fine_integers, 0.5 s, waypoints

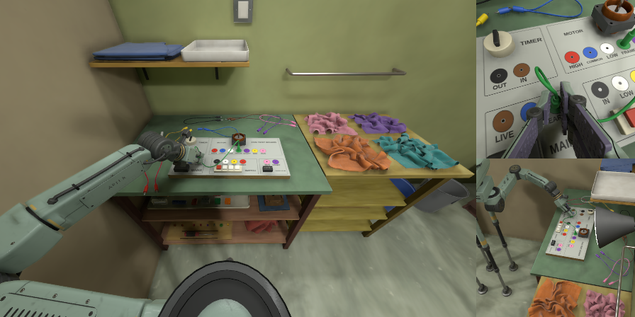R 757 63 52, 57 -34 -75, -49 -87 2, 12. Base. Camera 234 -15 513, 72 -13 -68, -18 -98 0
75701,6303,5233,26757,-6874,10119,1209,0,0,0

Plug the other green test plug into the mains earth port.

75799,6285,5033,26897,-6920,9900,15,-2,-1,-1
